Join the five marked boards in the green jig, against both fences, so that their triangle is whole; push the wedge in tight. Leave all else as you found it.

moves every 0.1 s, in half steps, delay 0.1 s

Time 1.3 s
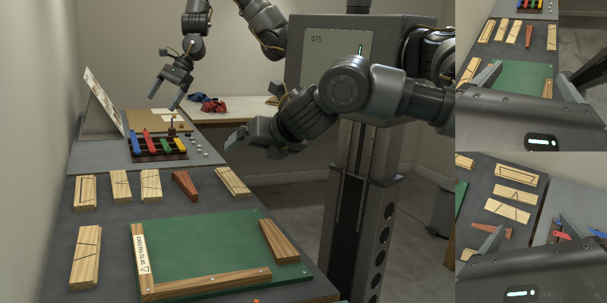C519 R448569564451582470431484570110e483453609 L517570449464558573593522528110e604535385

hold
R500496500 L500496500
R500484500e500484500 L500484500e500484500
R500466500e500468500 L500466500e500466500
R502452500e502452500 L502452500e500454500
R502444500e509446498 L502444500e500450500
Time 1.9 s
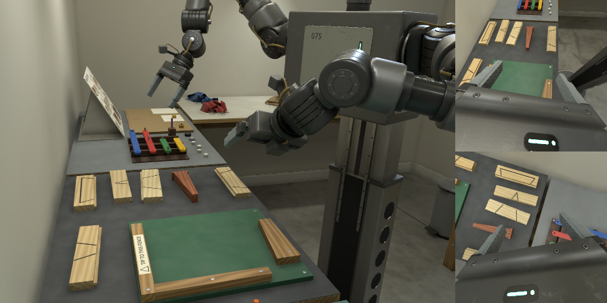C519 R447566564451582470431484570110e483449609 L517566449464558573593522528110e604531385

R500448500e506448499 L500448500e500452500
R500452500e502454498 L500452500e500454500
R500458500e498458500 L500458500e500456500
R500456500e498456500 L500456500e500456500
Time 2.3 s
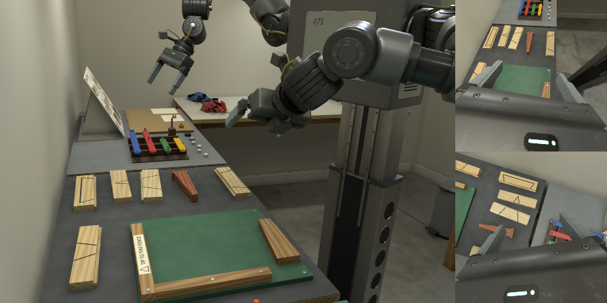C519 R448555564451582470431484570110e484439609 L517556449464558573593522528110e604521385

R500456500e498456500 L500456500e500456500
R500458500e498458502 L500458500e500456500
R500468500e491468502 L500466500e500462500
R500482500e489482502 L500482500e502476500
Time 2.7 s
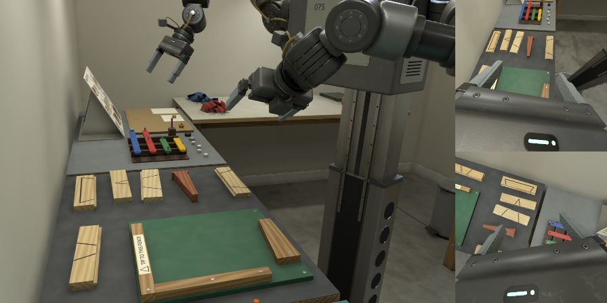C519 R448546564451582470431484570110e484429609 L517546449464558573593522528110e604512385

Re493494503
hold
hold
hold
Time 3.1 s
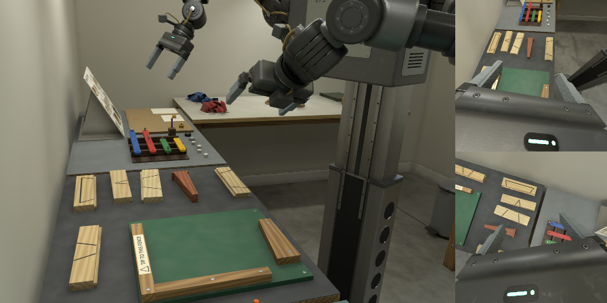C519 R447544564451582470431484570110e483427610 L517544449464558573593522528110e604509385

hold
L502498500 B501500507
B505500521
L500500498 B509500540
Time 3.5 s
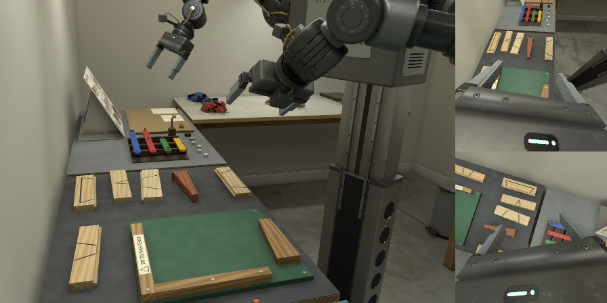C519 R447544563451582470430484570110e482427609 L518544448464558573593522529110e605509385

R500500492 B512501556
L500502490 B514501564
R502498490 B515501564
B513501555
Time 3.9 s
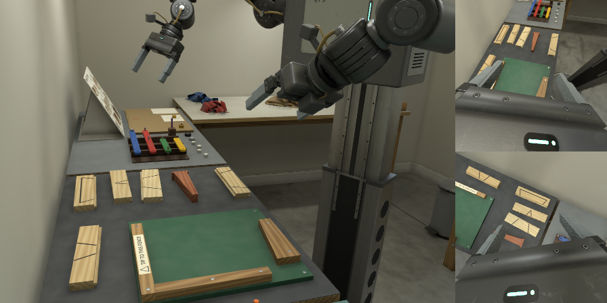C519 R442544538456582463421484559110e470427588 L528544435454558567588522542110e623509384

R501498504 B509500542
R500500510 B504500522
B501500513
L498498508 B500500520
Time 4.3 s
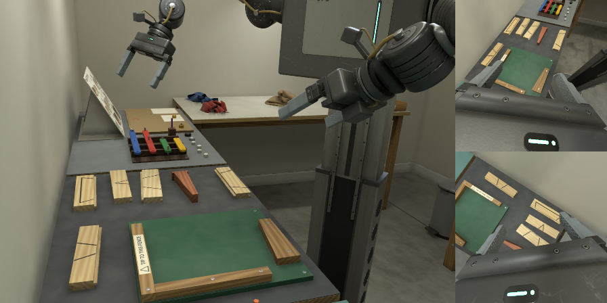C519 R440544514461582459414483549110e462427568 L539544423445557561582522553110e639509386

B500500536
B500500545
L506502491 B500500541
B500500524
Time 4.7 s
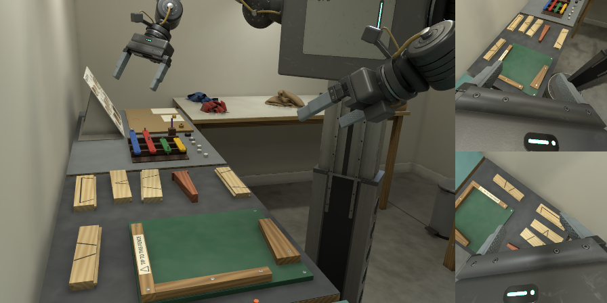C519 R442544503465582455410484541110e459427558 L547544420441558556577522559110e651509390

L499498504
R493500511
R491502510
hold
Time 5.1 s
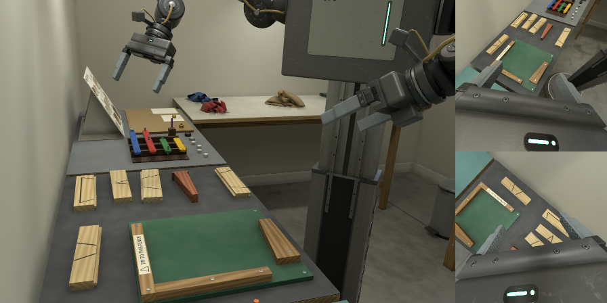C519 R444544496466582454409483537110e458427551 L553544417438557553575522563110e658509393

hold
hold
hold
hold
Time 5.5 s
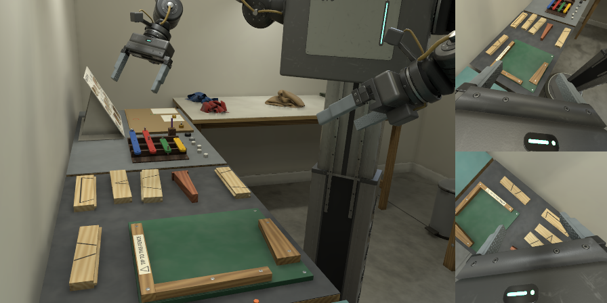C519 R443544496466582454409484537110e458427552 L553544417438558553575522563110e657509393

hold
hold
hold
R501502496502498500500
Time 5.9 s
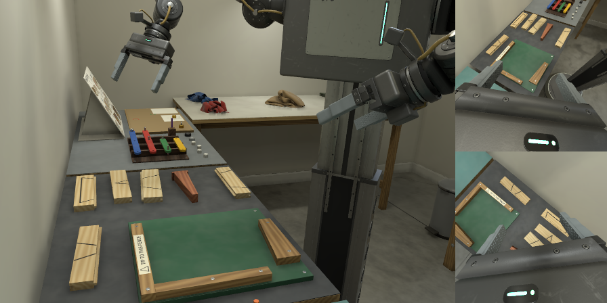C519 R443544497466582453409484537110e458427552 L552544418438558553575522563110e657509393

R495508495503494503500
R485518493505488503500e478526515
R477530493507482504500e467542527
R469538491507476504500e462552530
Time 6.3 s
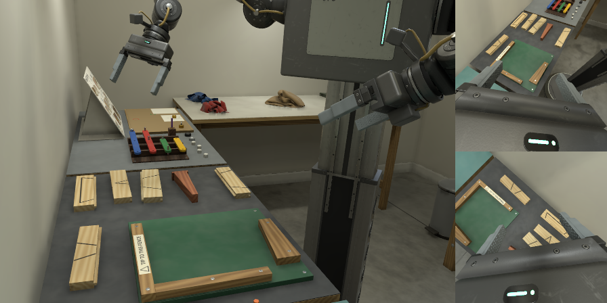C519 R442546495467582454407481533110e456430553 L553544417438558553575522563110e657509393

R463548490509472504500e456566531
R460552489511472505500e454578539
R457560492513470507500e453592545
R453564498513470505500e458600548
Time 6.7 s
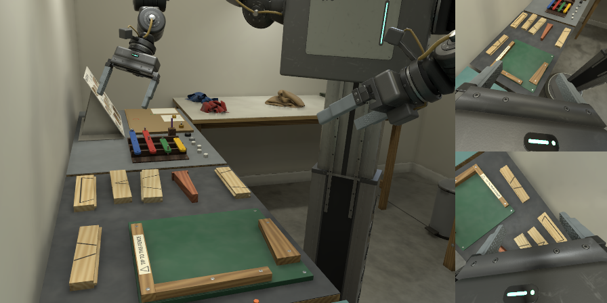C519 R435555493473585454404477514110e447443560 L552544418438558553575522563110e657509393

R449570507512472503500e464610549
R448576519512474501500e472616557
R452580530513476499500e481622557
R460582542512478494500e491622555
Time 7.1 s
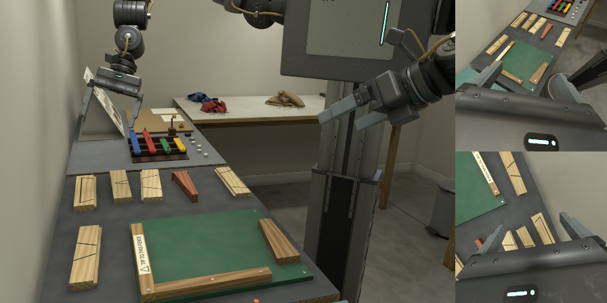C519 R425570494481588457404475492110e439465570 L552544417438558553575522563110e657509393

R469584553508480492500e503620558
R480584561507482489500e511616558
R491580568505486487500e518610555
R502576570504488484500e528600549
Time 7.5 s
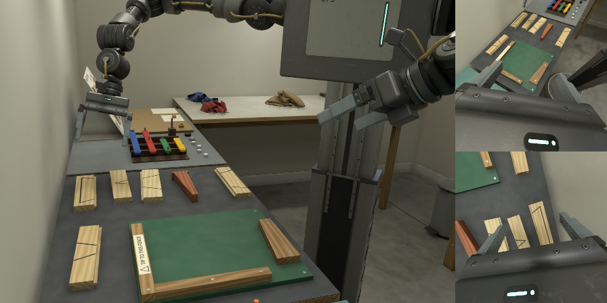C519 R418587504492592461405482476110e439490582 L552544417438558553575522563110e657509393

R512574574502492482500e531590544
R518564564498494483500e532578538
R520552556497496485500e532564532
R522542548497496487500e529554525
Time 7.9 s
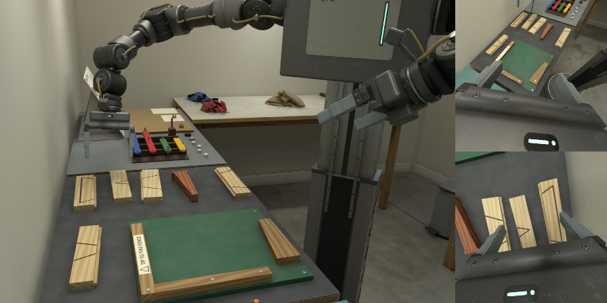C519 R419602519506592461405493469110e445509591 L552544418438558553575522563110e657509393

R519530535498498491500e524538520
R514520522499500496500e514522511
R506510510500500498500e507508506
R502502502
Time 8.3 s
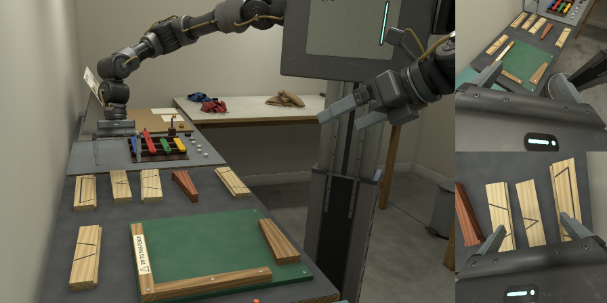C519 R423609527513591460405499468110e450517595 L552544418438558553575522563110e657509393

hold
hold
R500500498500500500460
R500508498500500500460
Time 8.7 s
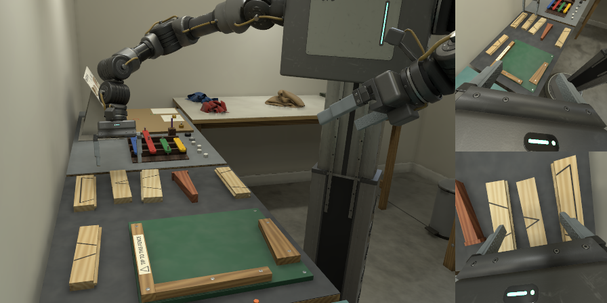C519 R423609527514591460405500468110e451518596 L552544417438558553575522563110e657509393

R498516500500500500460
R500526500500500500469
R498530500
R500528500
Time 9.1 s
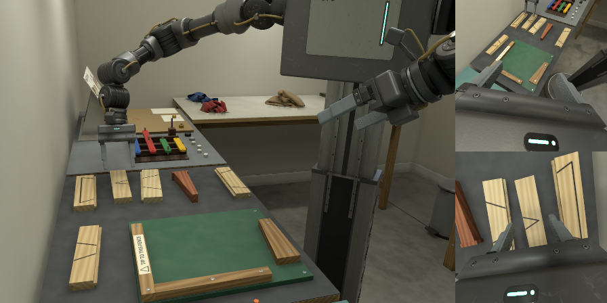C519 R423613527514590460405500468070e450519594 L552544417438558553575522563110e657509393

R500522500
R500514500
hold
hold
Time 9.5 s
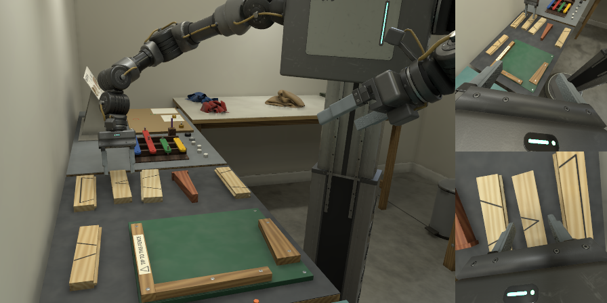C519 R423617527514590460405500468067e451523593 L552544418438558553575522563110e657509393

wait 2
R500506500
R502514500
R502524500
R500532500
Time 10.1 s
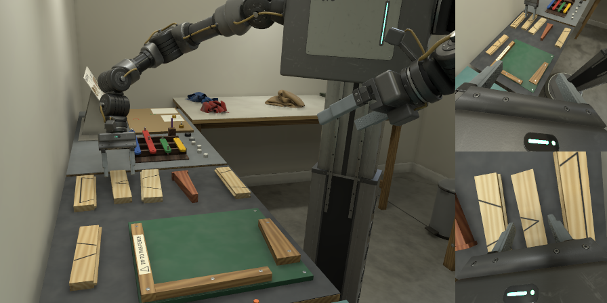C519 R423619527514591460405500468067e451524592 L552544417438558553575522563110e657509393

R500534500
R500530500
R500522500
R500512500
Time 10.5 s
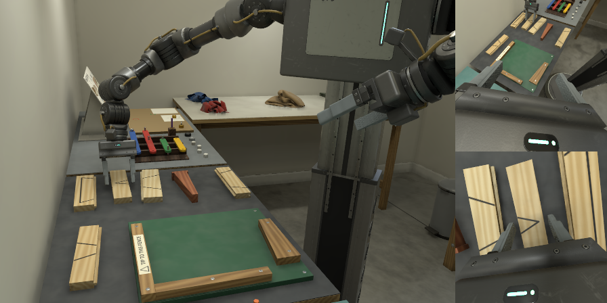C519 R423626527514590460405500468067e452529590 L552544417438558553575522563110e657509393

hold
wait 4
R500500500500500500460
R500500498500498500460
R500500498500500500460
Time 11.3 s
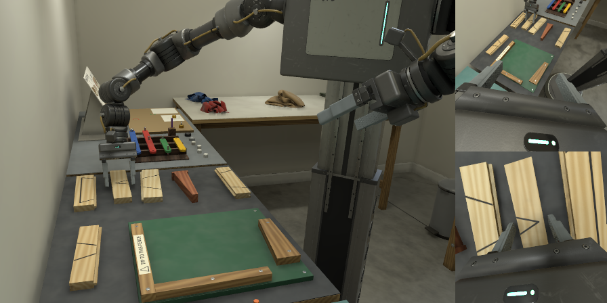C519 R423627527514591460405500468067e452530590 L552544417438558553575522563110e657509393

R500500498500500500460
R502500500500500500490
R502498500500500500490
R500492500500500500490
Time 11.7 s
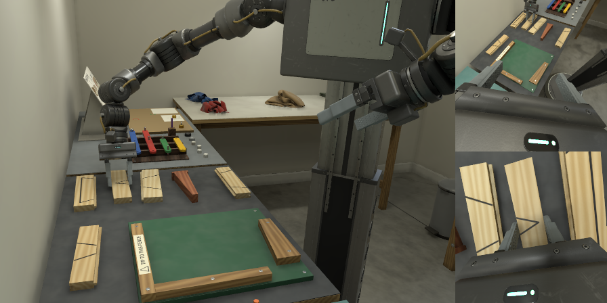C519 R423627526514591460406500467049e452530589 L552544418438558553575522563110e657509393

R500482500
R500466498
R506454491
R516454473e494480507
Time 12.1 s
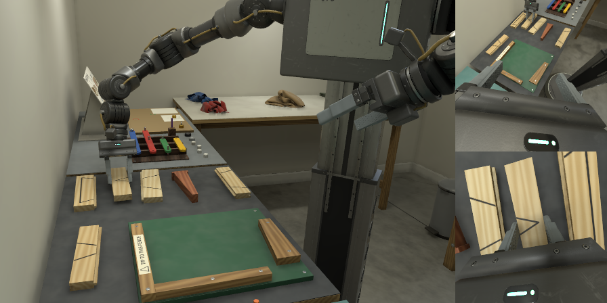C519 R423623526514591460405500467049e451527591 L552544417438558553575522563110e657509393

R530462451e498500498
R542472425
R550480409
R553484401
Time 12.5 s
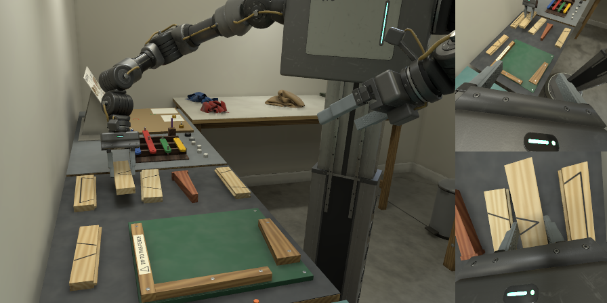C519 R429616517514591460405500467049e451526590 L552544418438558553575522563110e657509393

R556486400498502500500
R556488400
R558492400
R556494400
